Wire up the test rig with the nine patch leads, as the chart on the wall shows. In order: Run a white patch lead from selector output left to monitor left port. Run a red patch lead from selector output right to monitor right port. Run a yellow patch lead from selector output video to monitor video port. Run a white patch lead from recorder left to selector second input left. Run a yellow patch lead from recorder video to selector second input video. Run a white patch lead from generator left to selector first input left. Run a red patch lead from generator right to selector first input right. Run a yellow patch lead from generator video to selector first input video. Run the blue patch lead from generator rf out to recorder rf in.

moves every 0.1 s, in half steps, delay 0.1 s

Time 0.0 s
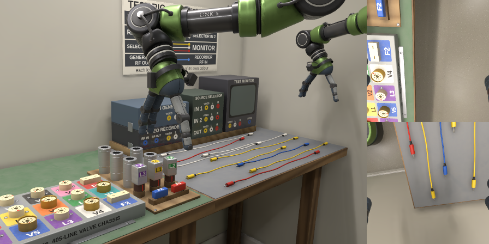C513 R637547602500600500438500578126t500425646i512574647m488574647e670461546 L491547430500600500562500422126t500575645i512426647m488426647e564473428

R503498497 L504498499
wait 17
R501502498502496501500t500501500i500499500m500499500 L506500505501504502500t500499500i500501500m500501500
R492522488511478509500t500509500i500491500m500491500 L520514523504522505500t500491500i500509500m500509500
R482544476520456517500t500512500i500488500m500488500 L539528546507542508500t500488500i500512500m500512500
R484560455523438520500t500511500i500489500m500489500 L562540565509560510500t500489500i500511500m500511500
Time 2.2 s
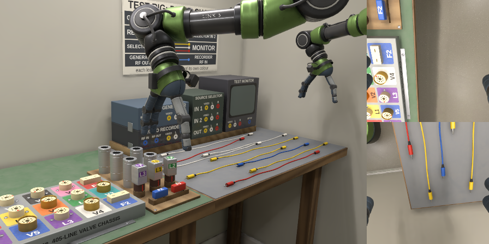C513 R636549601498600503433496574121t500430646i512568647m488568647e670462545 L492548432499600501557502418121t500570646i512432647m488432647e565474428

R493564435522428516500t500510499i500490499m500490499 L578544570509570510500t500489500i500511500m500511500
R512558409514424510500t500511500i500489500m500489500 L592542568509576508500t500489500i500511500m500511500
R529550389509420501500t500511500i500489500m500489500 L598538562506578506500t500489500i500511500m500511500
R542538378505420496500t500512500i500488500m500488500 L604530554502580506500t500489500i500511500m500511500
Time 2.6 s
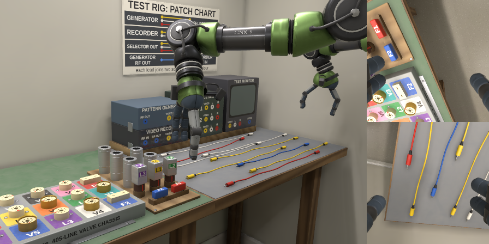C513 R635559590486599510410483541093t500444646i512554647m488554647e677478527 L505556444496600507521508403093t500556646i512446647m488446647e582484429

R555528379504420493500t500511497i500489496m500489496 L606524545500580506500t500489497i500511496m500511496
R562512383505422490500t500511493i500489492m500489492 L605514535498580507500t500489493i500511492m500511492
R570500388507422488500t500512486i500487485m500487485 L604504527496580507500t500488487i500513486m500513486
R578486394508422485500t500512486i500488487m500488487 L603494516492580509500t500488486i500512487m500512487
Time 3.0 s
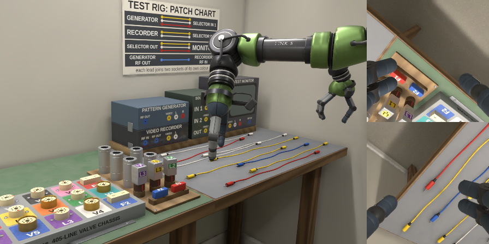C513 R643563570487599506401487496064t500459641i512539641m488539641e689489506 L522560451496600509475508404064t500542641i512460641m488460641e603491426

R586474398507422483500t500511491i500489492m500489492 L602486511490580509500t500489490i500511491m500511491
R593460402509422481500t500511496i500490497m500490497 L599478503488578510500t500489495i500510496m500510496
R592454411508426479500t500510499i500489499m500489499 L592474499488574510500t500490498i500511499m500511499
R569462439507448483500t500504499i500499499m500499499 L566478496492552507500t500493500i500505500m500505500
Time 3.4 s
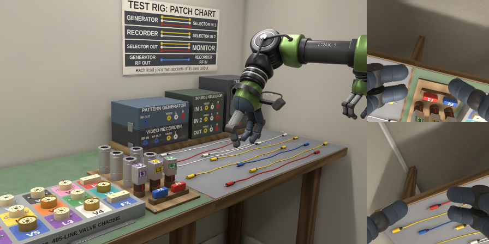C513 R660558552495600507415499448032t500474630i512524631m488524631e712493482 L540557453494600504430499428033t500526629i512476630m488476630e626493413

Rt500507497i500495498m500495498 Lt500494497i500504498m500504498
Rt500504500i500497500m500497500 L510496499498510501500t500497500i500503500m500503500
Rt500504501 Lt500496498i500503499m500503499
Rt500501501i500499501m500499501 Lt500489494i500509497m500509497
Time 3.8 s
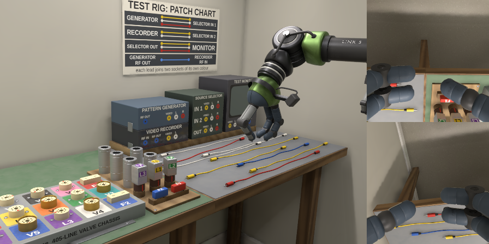C513 R665555548498600508422504438023t500480629i512520630m488520630e718492477 L545555452492600503422496438024t500521628i512480630m488480630e631492410

R502500499t500509495i500493497m500493497 Lt500499500i500501500m500501500
Rt500501500i500499500m500499500 Lt500493497i500506498m500506498
Rt500506497i500495498m500495498 Lt500504504i500498502m500498502 B502500500
Rt500497503i500501502m500501502 L503498497t500497500i500503500m500503500 B508499501
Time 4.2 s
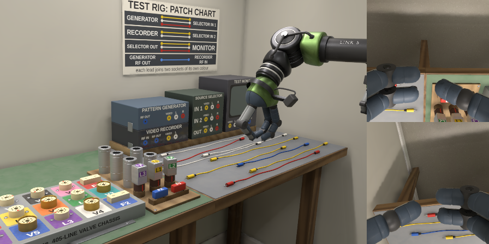C513 R664555548498600508422504438015t500484628i512516629m488516629e718492477 L545555453493600503422496438012t500514626i512485628m488485628e630492410

Lt500504503i500498502m500498502 B516497502
R497502503 Lt500503502 B524496502
L496502507500500500500 B532495503
Rt500499500 B539494503
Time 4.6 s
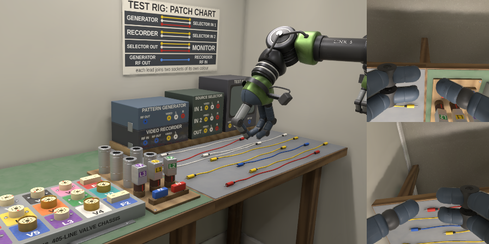C513 R659555555498600508422504437018t500482630i512517631m488517631e713492486 L540555459492600503422496437017t500518629i512484630m488484630e626492418

B545492504
B550491505
B555491505
B558491505
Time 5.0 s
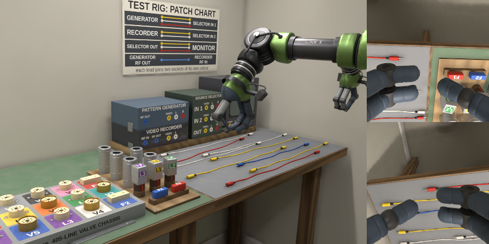C513 R647555574498600508423504436018t500481630i512517631m488517631e702492505 L529555477492600503423496436018t500518629i512483630m488483630e616492436

B561491505
L500500500 B562490506
B562490506
B561490506
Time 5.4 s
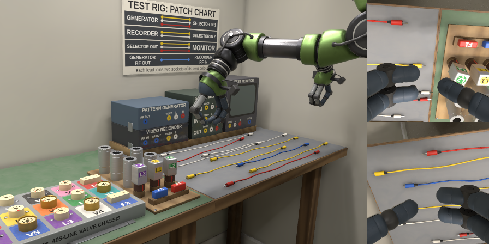C513 R631555597498600508424504435018t500481630i512517631m488517631e687492528 L515555498493600503424496435018t500518629i512483630m488483630e603492458

B560491505
B557491505
B552491505
B547492505
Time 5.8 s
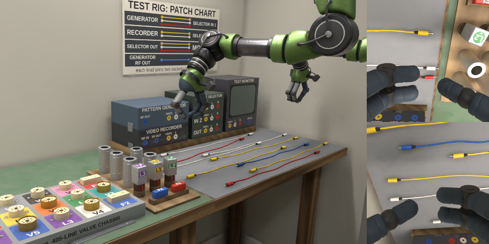C513 R617556618498600508425504434018t500481630i512517631m488517631e674492550 L502555517493600503425496434018t500518629i512483630m488483630e591492478

B542493504
B536494503
B528495502
B520497502
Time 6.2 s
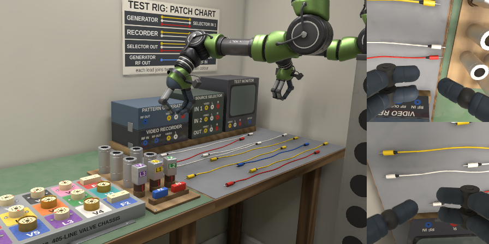C513 R608556630498600508426504433018t500481630i512517631m488517631e667492561 L494555528492600503426496433018t500518629i512483630m488483630e584492488

B512498502
B505499501
hold
hold
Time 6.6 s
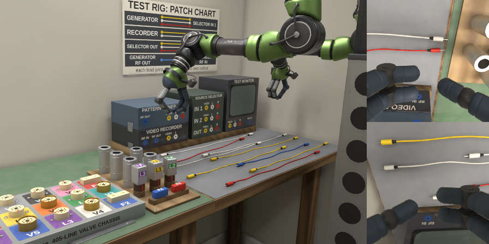C513 R605555634498600508426504433018t500481630i512517631m488517631e663492566 L492555531492600503426496433018t500518629i512483630m488483630e581492493

hold
hold
hold
R500504500 L500504500
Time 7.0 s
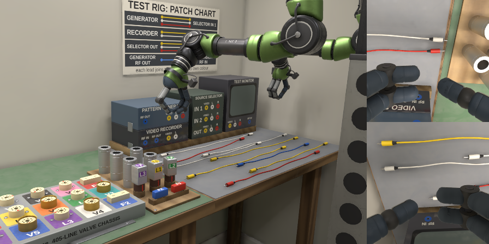C513 R605555634498600508426504433018t500481630i512517631m488517631e663492567 L492555531492600503426496433018t500518629i512483630m488483630e581492493

R501516498e500518500 L501516498e500518500
R503534497e500536500 L503534497e500536500
R503554497e500552500 L503554497e500552500
R502566499e498556501 L502566499e498556501
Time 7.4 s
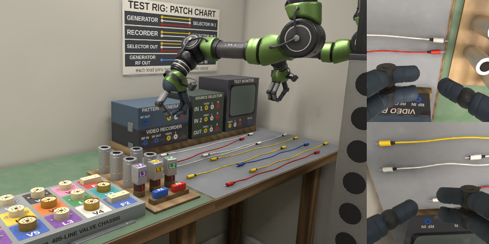C513 R605560633498600508426504433018t500481630i512517631m488517631e663496567 L492560531492600503426496433018t500518629i512483630m488483630e581496493

R502564499e498556501 L502564499e498556501
R500558500e500554500 L500558500e500554500
R502552499e500554500 L500552500e500554500
R501548498e500554500 L502546499e500554500
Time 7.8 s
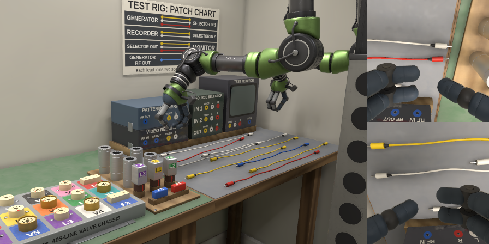C513 R605570634498600508426504433018t500481630i512517631m488517631e663503567 L492570531492600503426496433018t500518629i512483630m488483630e580503494

R501536498e502552499 L502536499e502552499
hold
hold
R502500499
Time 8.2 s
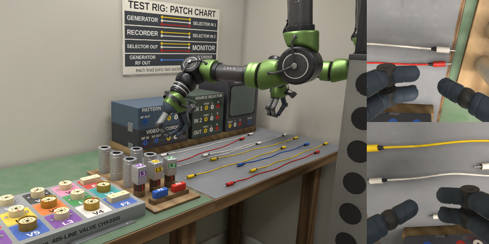C513 R605575633498600508426504433018t500481630i512517631m488517631e663512567 L492575531492600503426496433018t500518629i512483630m488483630e581512493

L501500498
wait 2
R475512527 L491512538
R448524556 L478524580
R426532579 L468532614
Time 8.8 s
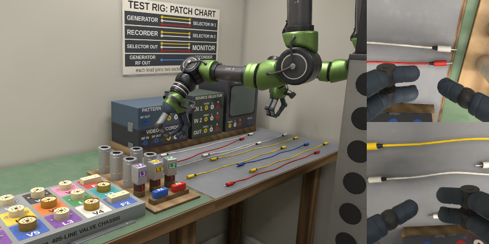C513 R604576635498600508426504433018t500481630i512517631m488517631e662512567 L491576534492600503426496433018t500518629i512483630m488483630e580512494

R420534585 L463536626
R418534586 L464536628
R425532582500498500500 L467532619
R449520558 L480520584
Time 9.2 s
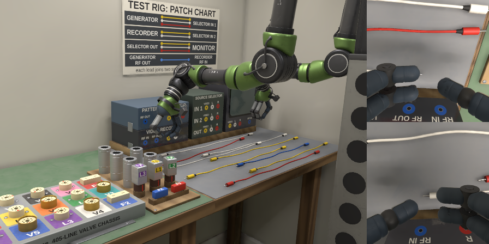C513 R588583651498600507426504433018t500481630i512517631m488517631e643512582 L484583557492600502426496433018t500518629i512483630m488483630e563512508

R473510529
hold
hold
hold
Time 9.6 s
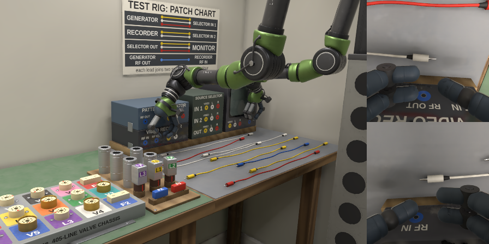C513 R585585655498600508426504432018t500481630i512517631m488517631e639512585 L483584562492600503426496433018t500518629i512483630m488483630e559512512

hold
L500500500
R500502500t500496500i500504500m500504500 L500502500t500504500i500495500m500495500
R500518500t500490500i500511500m500511500 L498518501t500511500i500489500m500489500
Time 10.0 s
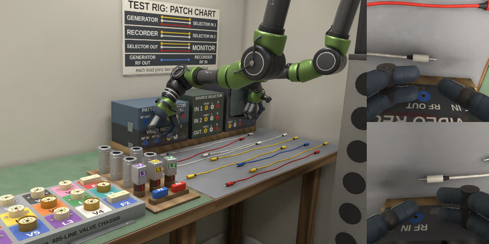C513 R585585655498600508426504432020t500481630i512518631m488518631e639512585 L483585562492600503426496433019t500519629i512483630m488483630e559512512

R498536501 L497538503t500510500
R496550501500502500500 L495552504
R497556503 L494558506
R497558503 L494558506
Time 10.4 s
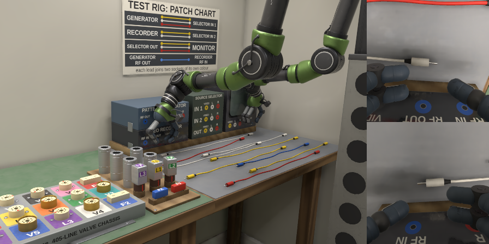C513 R584592656498600508426504433039t500472630i512528631m488528631e636511587 L482592563492600503426496433039t500529629i512473630m488473630e557511514

R497556503 L493556504
R498550501 L497548503
R500540500 L500540500
R501532498 L502532499502502499500
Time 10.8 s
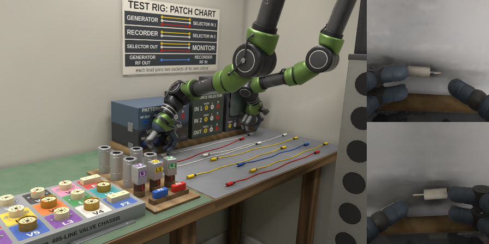C513 R584601656498600508426504433039t500472630i512528631m488528631e633510590 L481601564493600503426496433039t500529629i512473630m488473630e553510518

R501526498 L501526498
R505516494 L505518494
R511508488 L511508488500500500500
R529506470 L523504474i500500501
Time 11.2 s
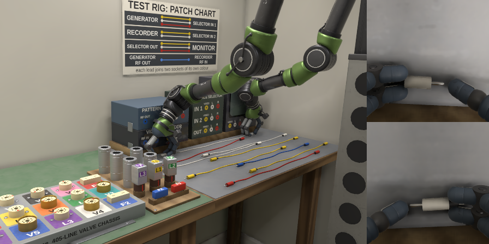C513 R584604656498600508426504433039t500472630i512527630m488528631e632509591 L481604564493600504426497433039t500529629i512473629m488473630e553510518

R547504450 L538504459
R564504430t500499500 L552504444i500499502
R571504424 L556504439t500500501
R555504441i500502502 L545504450
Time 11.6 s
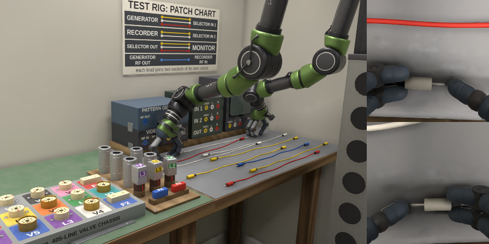C513 R592604647498600508426504433039t500471629i512527629m488528631e642512582 L488604557493600503426497433038t500529629i512474629m488472630e560512511

Li500497503
R506502494 L505504496
R490502509 L491502511
R489500512i500503503 Li500497503
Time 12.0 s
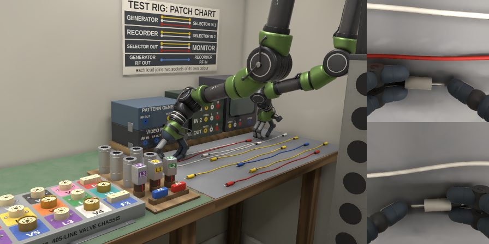C513 R595604643498600507426503433039t500471629i512527630m488528631e645513580 L490604554493600503426497433038t500528629i512474630m488472630e562512509

L490502509i500496503
hold
Li500496503
Ri500504503 Lt500501500i500496503
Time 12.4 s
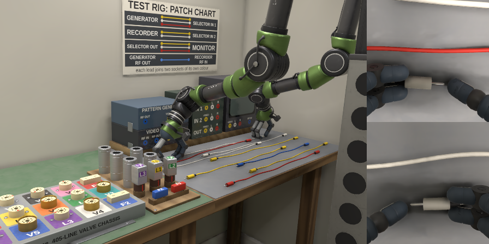C513 R594604645498600507426503433039t500471629i512527630m488528631e644513581 L489604555493600503426497433039t500529630i512473630m488472630e561512510

hold
R500492500t500508500i500493501m500491500 L501492502t500492500i500507501m500508500
R500476500500502500500t500503499i500498500m500498499 L501476502t500495498i500503500m500503499
R501462498501514502500t500510495i500492497m500492497 L504462499502486501500t500487493i500509496m500509496
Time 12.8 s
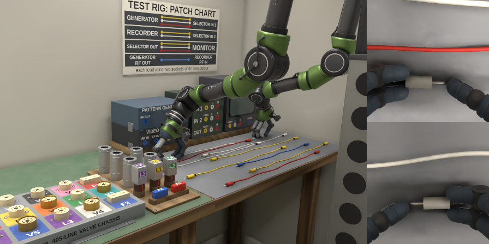C513 R594603645498600507426503433032t500475629i512525631m488524631e644513581 L489603555493600503426497433031t500524629i512476631m488476630e561512509

R504454493500534506500t500515490i500487493m500489494 L509454495504466501500t500483488i500513493m500512494
R506458486501554510500t500522486i500482491m500482492 L515458493508444500500t500480488i500517492m500516493
R505466484500568513500t500517490i500485494m500485494 L517466495513432500500t500504506i500499503m500499503
R505474484500576515500t500492508i500505505m500504505 L515474495513424500500t500506508i500498504m500498504
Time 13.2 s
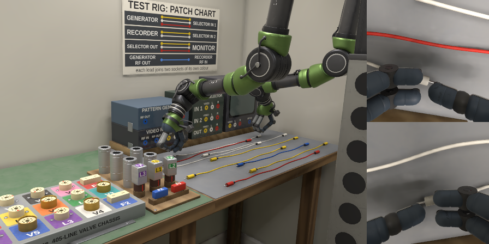C513 R594596643495599509411500454000t500495617i512509623m488509623e646513580 L491596555492600506445500416001t500507620i512489625m488489625e562512508

R502482487500578515500t500488511i500509507m500509507 L513480496513422500500t500511510i500494506m500494506
R499486490500578515500t500487511m500509506 L510486499513422500500
R498490492500578513500 L509490501513422500500
R496492495500578513500i500501501 L506492505514422498500
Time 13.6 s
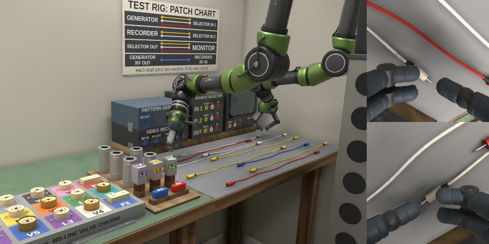C513 R594593641491599512400491497017t500482629i512517630m488517630e645513581 L492593555488599509487507401018t500518630i512483631m488483631e561512509

R495496497500578515500 L504494505514422498500
R493498498500578515500 L502496508514422498500
R493498498500578515500 L500498508513422500500
R494498500500578515500 L502498508513422500500
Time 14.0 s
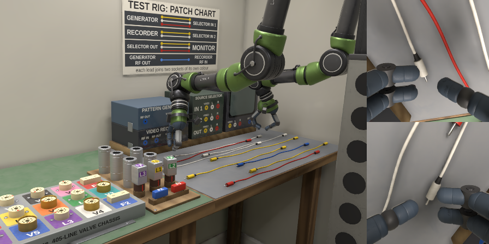C513 R593593641490598517410484541018t500482629i512517631m488517630e644512582 L493593556484598510531515406018t500518630i512483631m488483631e558512511

R492498500500578515500 L502498508513422500500
R494498500500564513500 L502498506510436499500
R498498499500540506500 L501498502506460500500
L501498502504482499500
